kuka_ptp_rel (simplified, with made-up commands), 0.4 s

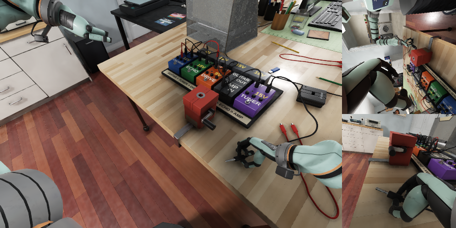R joints 106 54 -117 116 5 -10 138, 439 -10 12, -33 45 -83, 81 59 0, 3, tips 15 25 91, 16 45 92, 5 37 57. L joints 135 114 -115 89 -47 84 24, 498 426 300, 73 -23 -64, 30 96 -1, 20, tips 13 -17 91, 14 -62 92, 5 -37 62. Torso joints 163. Base. Head 28 38. Camera 189 41 482, 53 36 -76, 45 -89 -11

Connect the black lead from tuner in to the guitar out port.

R: PTP_REL {A1 15.11, A2 3.16, A3 -5.39, A4 4.60, A5 6.61, A6 4.79, A7 0.51}
R: GRIP(0.0)
R: SET_middle({middle_x 0.1, middle_y 0.1, middle_z -3.1})
L: GRIP(19.4)
